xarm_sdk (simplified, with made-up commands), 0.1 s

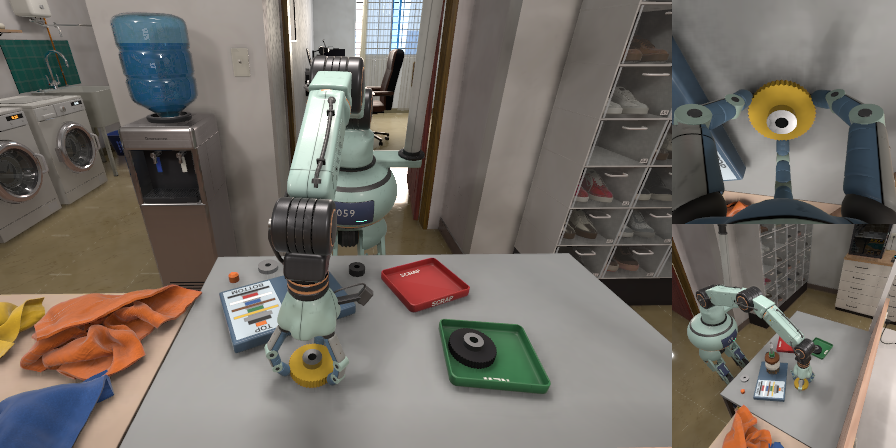R 646 -96 18, 0 0 -100, 98 -22 0, 73, tips 0 -47 146, 38 20 147, -38 20 146. Base. Camera 1043 -61 480, -89 1 -46, 1 100 0
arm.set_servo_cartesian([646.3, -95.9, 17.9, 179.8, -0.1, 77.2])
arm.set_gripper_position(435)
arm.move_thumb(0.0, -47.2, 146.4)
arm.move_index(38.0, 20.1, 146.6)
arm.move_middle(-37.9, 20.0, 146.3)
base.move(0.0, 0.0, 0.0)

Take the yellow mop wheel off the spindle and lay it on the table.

arm.set_servo_cartesian([646.3, -95.9, 26.8, 179.8, -0.1, 77.2])
arm.set_gripper_position(494)
arm.move_thumb(0.0, -53.8, 146.3)
arm.move_index(43.9, 24.0, 146.5)
arm.move_middle(-43.8, 23.9, 146.2)
base.move(-0.1, -0.1, 0.0)
